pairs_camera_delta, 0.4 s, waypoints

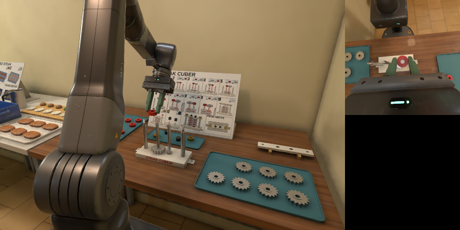R -72 -21 753, -22 96 -18, -92 -14 37, 31. Base. Camera 443, -1 -93 -37

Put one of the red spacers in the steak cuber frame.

position x=+59 y=+25 z=-24 rotation rx=-0.1 ry=-0.5 rz=-0.1 grip=-11 | base forward=+0 left=+0 turn_left=+0.0
